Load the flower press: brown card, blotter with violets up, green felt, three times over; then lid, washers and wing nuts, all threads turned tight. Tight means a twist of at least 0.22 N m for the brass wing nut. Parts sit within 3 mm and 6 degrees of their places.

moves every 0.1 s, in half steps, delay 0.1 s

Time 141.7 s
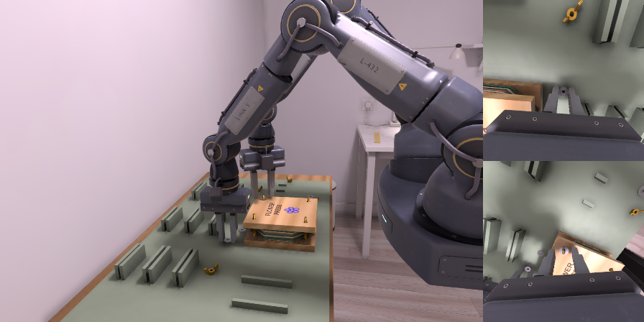C516 R511585463500600500597500526033e563468477 L488600435500600500403500523019e537481411

R536486530500510500500 L562380497e575412472
R559494555500518500500 L574396496e576422470
R587508585500526500500 L562436497e555450479
R610522606500532500500 L540476496e528478490
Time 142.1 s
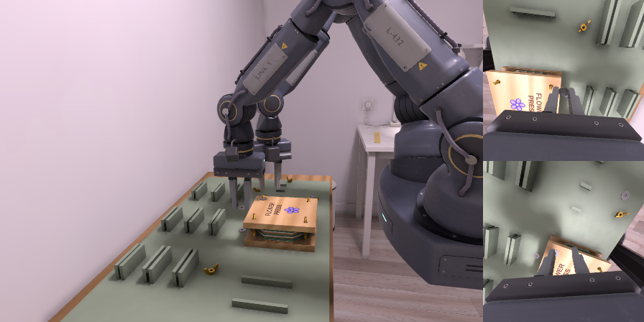C516 R520583471500600500598500517033e570463483 L500578434499600500403499523019e552465405

R621538616500536500500 L520508497
R616546610500536500500 L508520500
R597552591500536500500 L502520500
R567548560502530500500 L500510500
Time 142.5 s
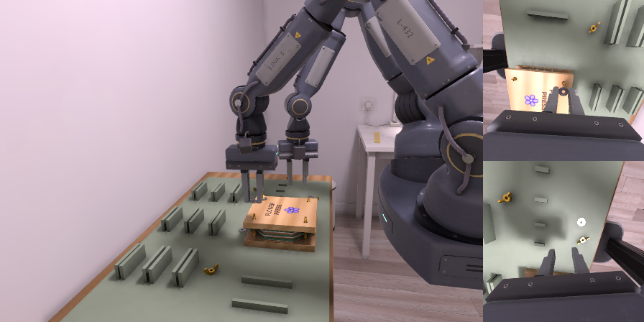C516 R541590492500600499600500495033e576461492 L504578434500600500403500523019e552465406

R540538534502524498500 L502504498
R517524513502516498500
R506512504
hold
